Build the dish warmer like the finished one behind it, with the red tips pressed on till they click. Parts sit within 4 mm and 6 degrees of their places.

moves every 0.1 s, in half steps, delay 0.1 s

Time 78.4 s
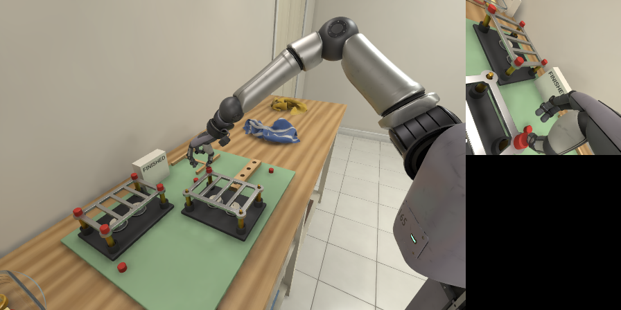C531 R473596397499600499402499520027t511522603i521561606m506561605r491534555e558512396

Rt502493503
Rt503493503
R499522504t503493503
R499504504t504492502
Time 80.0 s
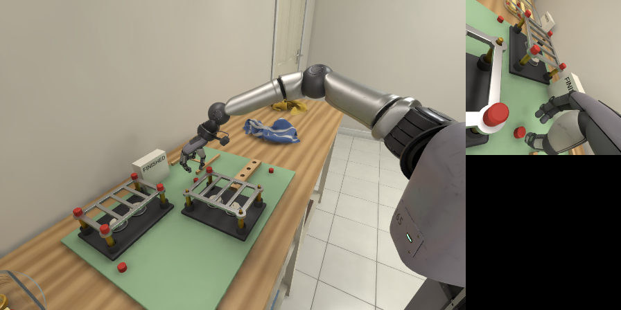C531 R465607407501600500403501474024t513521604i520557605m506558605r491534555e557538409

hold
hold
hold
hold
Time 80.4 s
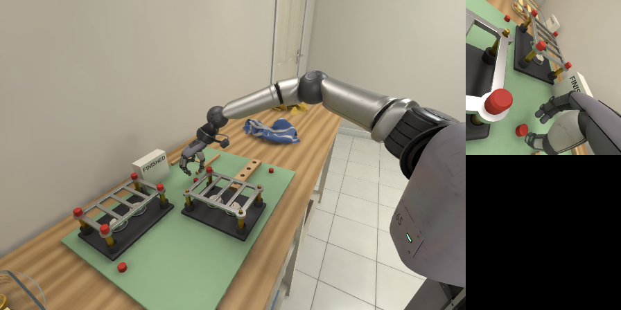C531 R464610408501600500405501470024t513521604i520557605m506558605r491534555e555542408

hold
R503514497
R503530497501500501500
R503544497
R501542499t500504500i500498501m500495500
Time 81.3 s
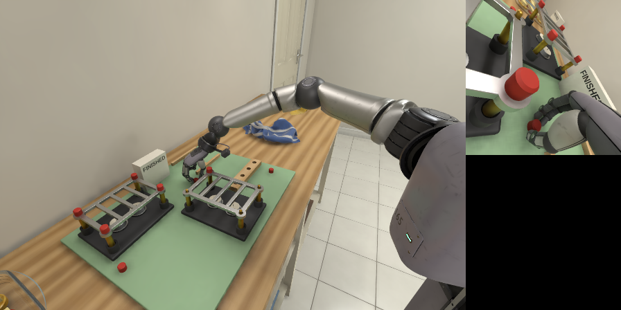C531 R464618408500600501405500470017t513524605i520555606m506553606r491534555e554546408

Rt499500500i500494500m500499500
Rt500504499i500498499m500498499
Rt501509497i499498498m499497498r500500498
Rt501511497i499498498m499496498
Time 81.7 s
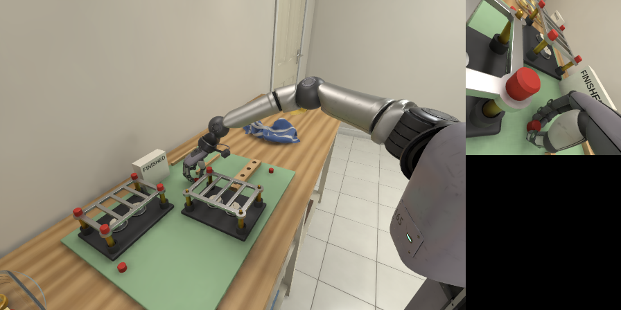C531 R464618408500600501405500470013t513525605i520551606m506550606r491534555e554546408

Rt501508498m500497499r500500497
hold
Ri500496499r500500498
Rr500500498
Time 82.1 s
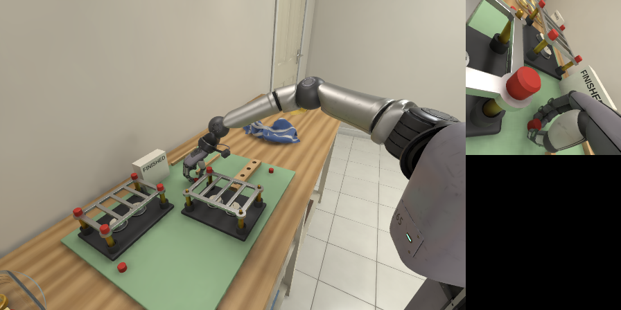C531 R464618408500600501405500470012t513527604i520552605m506550606r492534552e554546408

R501488493
R500468483m499497498r500500498
R502446465
R503428441500498500500e511454500
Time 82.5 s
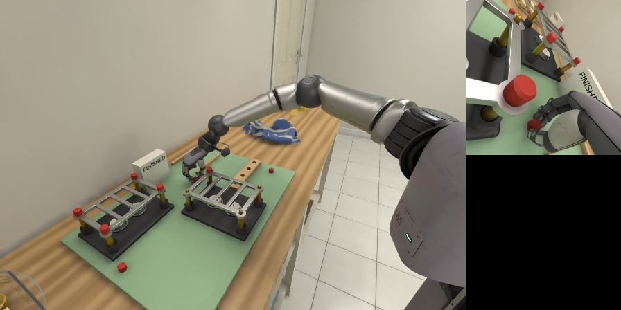C531 R464615407500600501405500470011t513527604i520552605m505550605r492534550e554545408

R505418419i499496499m500497499r500501498e511442494
R505414408e507434487
R505414400
R505416397t501508498i499495499r500501499
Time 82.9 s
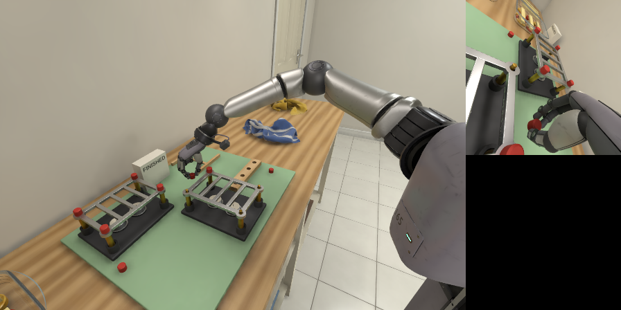C531 R464602394500600501405500469011t513527604i520552605m505550605r491535548e556535407

R505428397t501509497m500496498
R505446400i499494498
R505474417t501508498i499495498
R503508441t500506498m500498499
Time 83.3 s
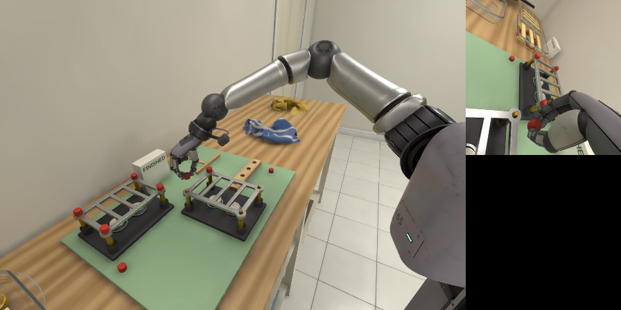C531 R465591377500600501405500469011t513527604i520551605m505549605r491536547e555523402

R502524467497500500500i499496499
hold
Rr500500501
hold
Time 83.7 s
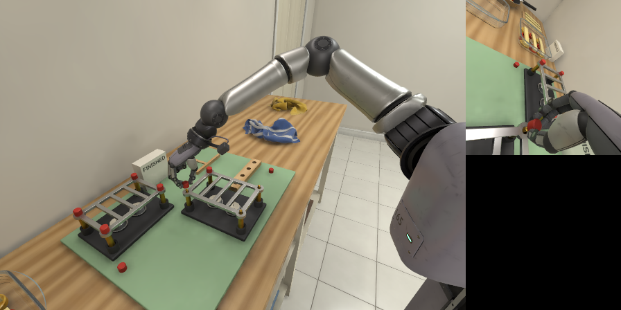C531 R465594372500600500405500470011t513527604i520552605m505550605r491536547e552521399

hold
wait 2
R501502499
R501504499
R503508500
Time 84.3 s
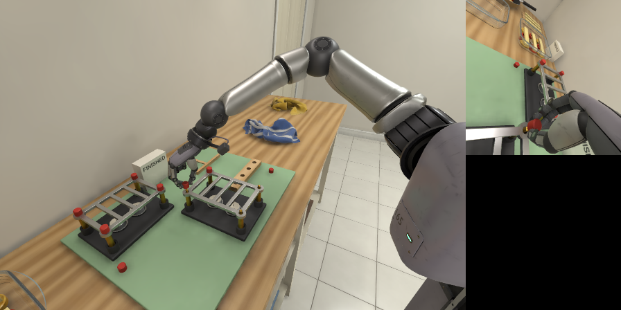C531 R465594372500600499405500469011t513527604i520552606m505550605r491536548e552521399

R501510499
R501512499
R500514497
R500514497
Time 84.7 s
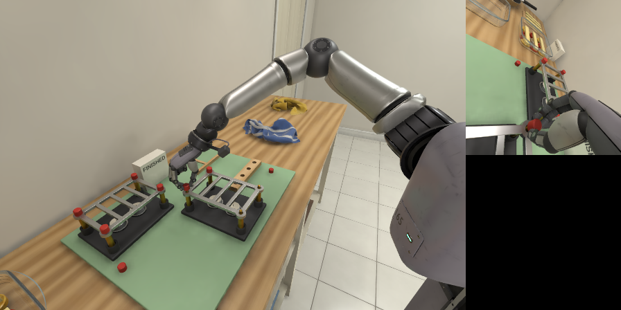C531 R465596372500600499405500469011t513527604i520552606m505550605r491536548e552521399

R503514497
R503510497
hold
hold
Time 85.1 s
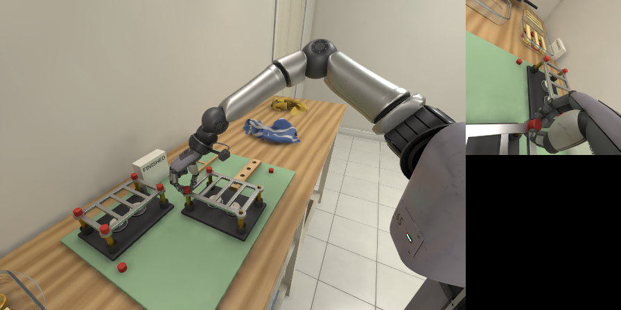C531 R465598372500600499405500470011t513527604i520552606m505550605r491536548e551522399

R500498497t501505499m500498500
Rt501502500i500498500m500499500
Rt500499500i500501500m500501500
R500496497t500498500i500502500m500502500
R501490499t500497500i500504500m500503500
R500482497t500496500i500504500m500504500e506500506
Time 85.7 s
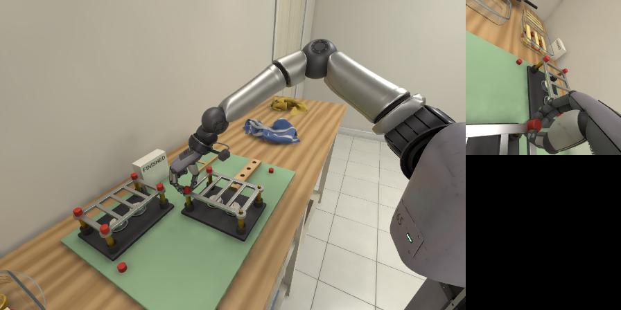C531 R465598372500600499405500469015t513524604i520553606m505551605r491536548e551522399

R496476496t500495500i500507500m500509500r500499503
R489476494t500496500r500499504
R475482491503500500500t500497500r500499505
R465490487r500499504
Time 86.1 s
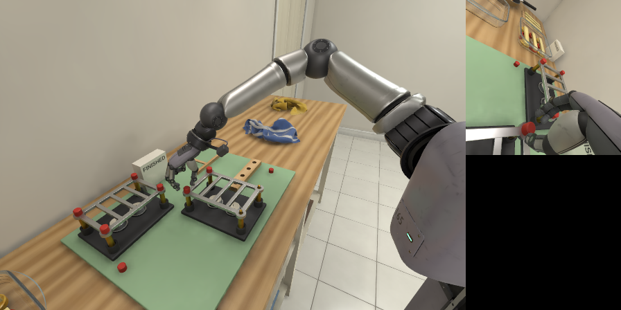C531 R464595372500600499405500469027t513520604i520560606m505560605r491535551e552522399

R466496489r500499503
R477504491
R492514497r500500501
R500522497
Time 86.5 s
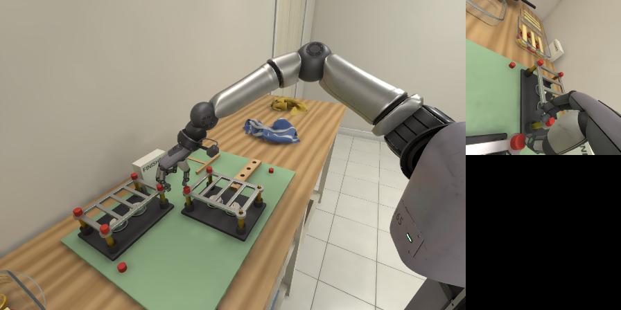C531 R459595370500600500405500469029t513519604i520561606m505561605r492534555e548523396

R501526499
R503532497
R501532499t501498501
Rt501497501
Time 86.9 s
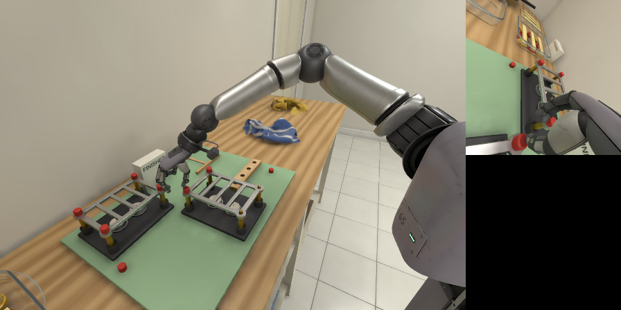C531 R459595370499600501405499469028t511520603i520561606m505561605r492534555e547524396

hold
Rt502496502
Rt503496502
hold
R501522501t503496502
R501504501t504495502
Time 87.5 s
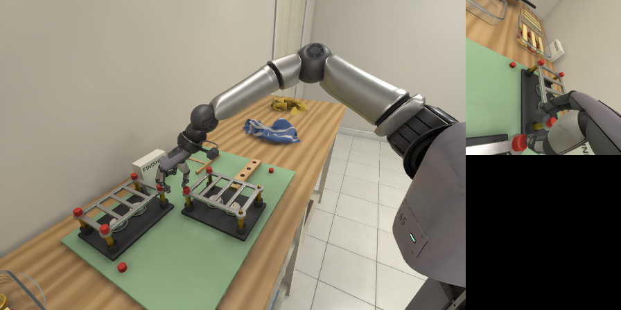C531 R459595370500600501405500469028t511520604i520561606m505561605r492534555e546524396

R496486496t502499501i500498500m500499500
R490470484t501504499i500495499m500496499r500500499
R479460459t501511497i499492498m500494498r500500497
R465464431m500494499
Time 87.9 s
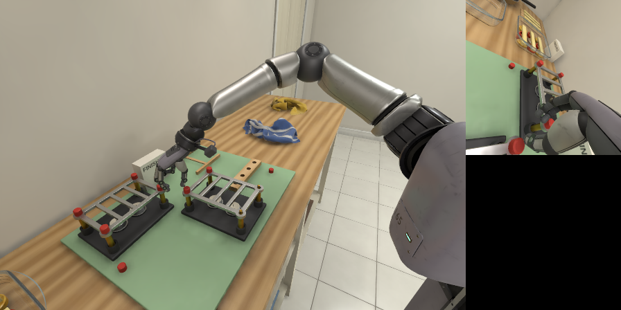C531 R457593369501600500405501469024t513521604i520557605m505558605r492534555e547523395

R450480406t500497501i500502501m500502501r500500501e448502439
R440496394t499494501m500503501
R436506387t499494502
R437514385r500500501
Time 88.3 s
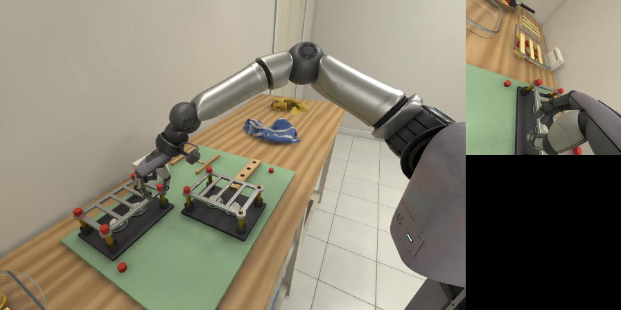C531 R450590357500600501405500469021t513523604i519557605m505557605r492534554e539523386

R438524387
R441538392499500501500
R448554405
R459570425
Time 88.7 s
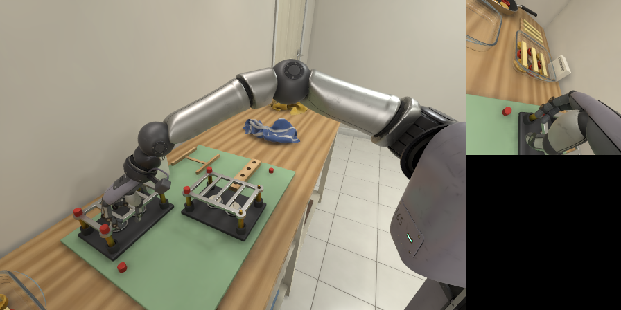C531 R438595336500600500405501469025t513521605i520558606m505558605r492534555e528529370

R472574446
R485570467
R493554484500500500500
hold
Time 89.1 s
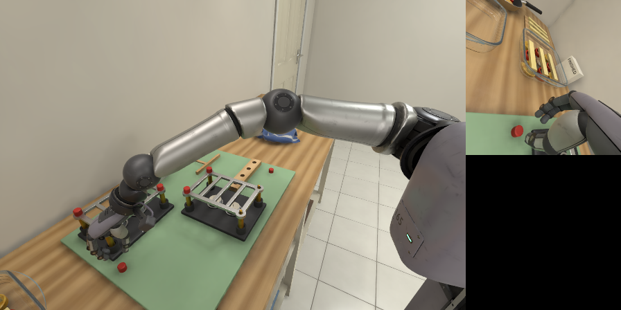C531 R433607327500600500405500469025t513521605i520558606m505558605r492534555e523541359

R501512499
hold
hold
hold
hold
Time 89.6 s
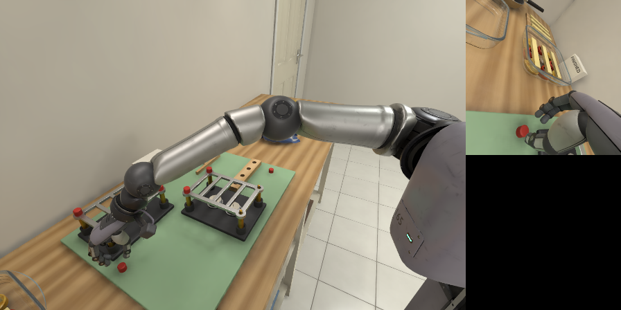C531 R433610327501600500405501469025t513521605i520558606m505558605r492534555e522544358

hold
hold
R503498500
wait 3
R503514497
R504530499
R504544499501500501500
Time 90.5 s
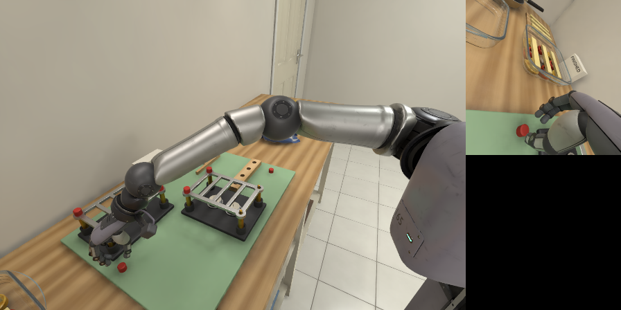C531 R433611327501600500405501469025t513521605i520558606m505558605r492534555e522544358

R503542500t500506500i500494500m500497501
R501530499t500507500m500496501
R501516499i500493499m500495500
R501506499t500506500i500493500m500494500
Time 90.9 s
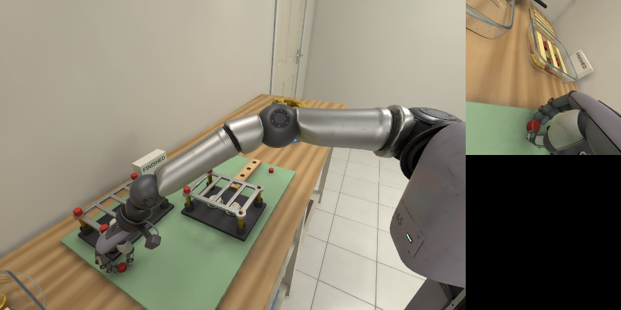C531 R433617327500600500405500469016t513526605i520553606m505555606r492534555e522548357

Rt500501500i500499500m500494500
Rm500497499
Rt501507498i499496499
Rt501512496i499494498m500498498r500500498
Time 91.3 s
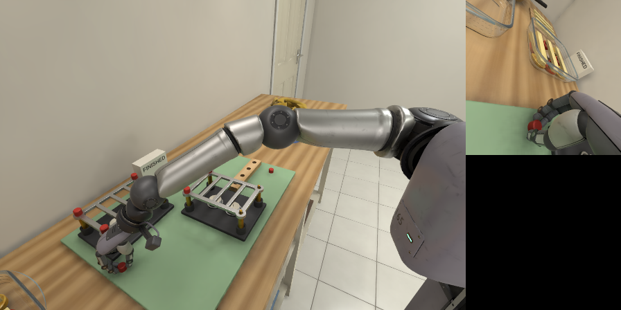C531 R433618327500600500405500469013t513526605i520551606m505551606r492534555e522548357

Rt501510497
Rr500500497
Rm500497499
Rr500500498
hold
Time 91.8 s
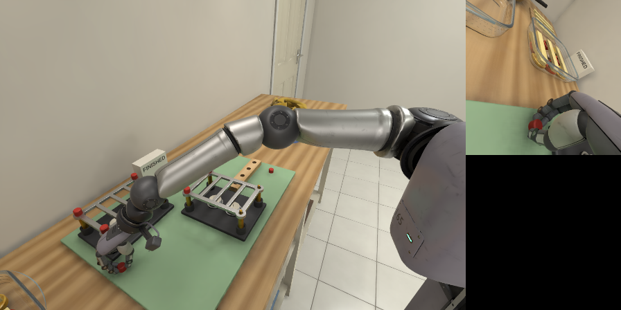C531 R433618327500600500405500469011t513527605i520551606m505552605r492534552e522548357

R503486500t501509498r500500498
R506462500499496501500r500500498
R517434506499492501500t501510497r500500498e508450537
R537412511500486500500m500496499r500501498
R562406520500482500500i499494498
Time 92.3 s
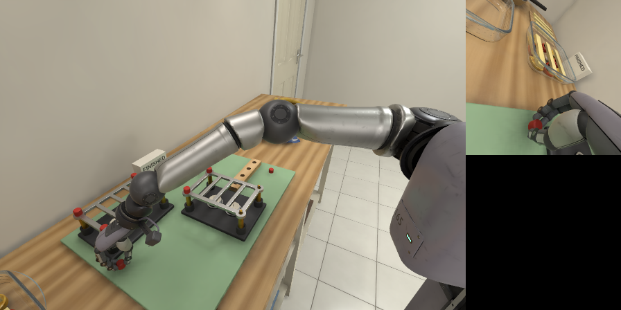C531 R434615327500600500405500468011t513527605i520551606m505552605r492534550e522544359

R588414529500478500500r500501498
R606430536499476499500t501511497i499493498m500495498
R619448540499474499500r500501499
R626460542499474499500
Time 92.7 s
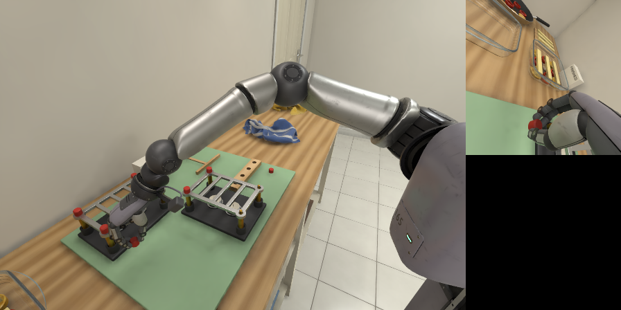C531 R446599332499600500410499457011t513528605i520551606m505552606r492535547e530528373

R630468543500472500500e584456599
R630472543501472499500
R630476543501472499500
R630478543500472497500
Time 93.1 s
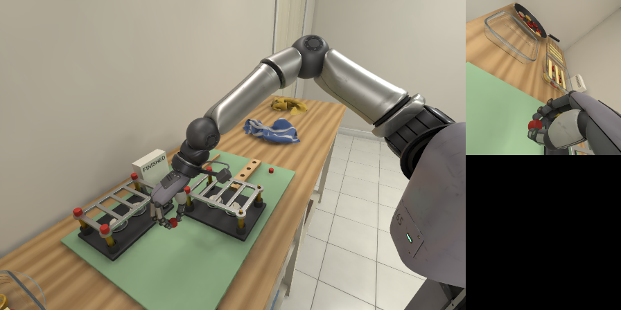C531 R467593339499600500417499444011t513528605i520551606m506552605r492536547e544519389

R628482542500474497500
R623488542500476497500
R614496539500480497500e599530571
R592508530499484499500
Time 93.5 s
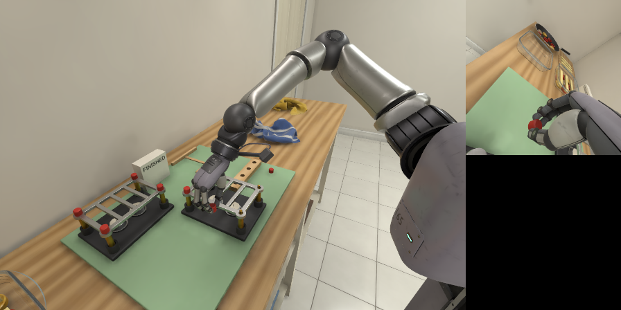C531 R486590345499600500426499433011t513528605i520551606m506552605r492536547e561518403

R566524522500488500500
R538528510
R518522504501496499500
hold
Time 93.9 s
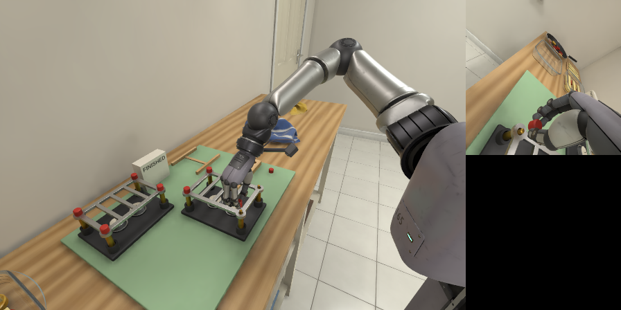C531 R501593351499600499432499427011t513528605i520551606m506552605r492536547e572523410

hold
hold
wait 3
R499500496
hold
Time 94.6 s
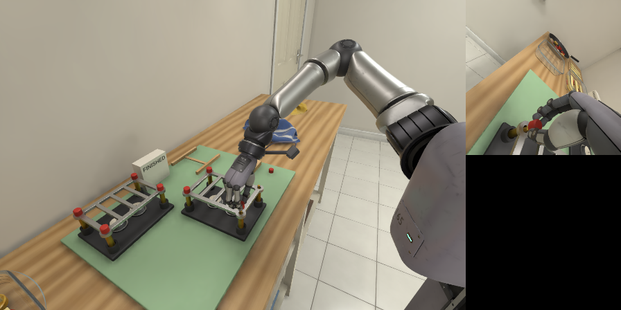C531 R502594351500600499433500426011t513528605i520551606m506552605r492536547e572524411

hold
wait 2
R499500499
R500504500
R500508500
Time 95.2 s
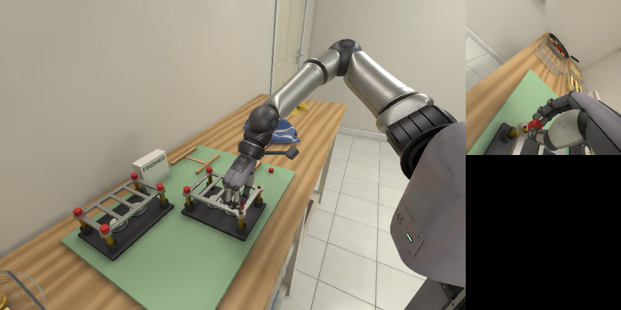C531 R502594351500600500433500426011t513528605i520551606m506552605r492536547e571524410

R501512499
R500512497
R500512497
R500512497
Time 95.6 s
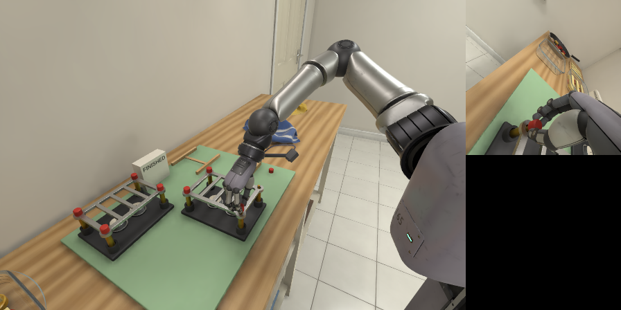C531 R502596351500600499433500426011t513528605i520551606m506552605r492536547e571524410

R500512497
R501510499
hold
hold
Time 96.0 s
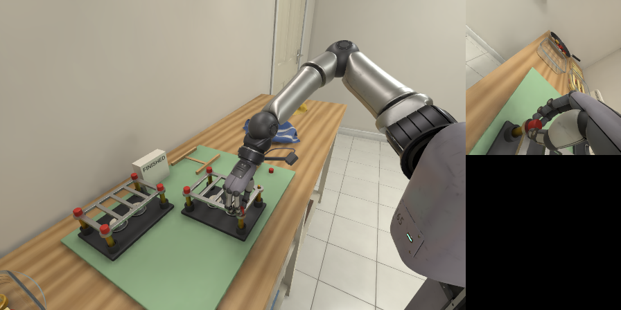C531 R502598351500600500433500426011t513528605i520551606m506552605r492536547e570524410

hold
R500498497t501506498i499496499m500497499
Rt500501500i500499500m500499500
Rt500499500i500501500m500501500
R500496497t500498500i500503500m500503500
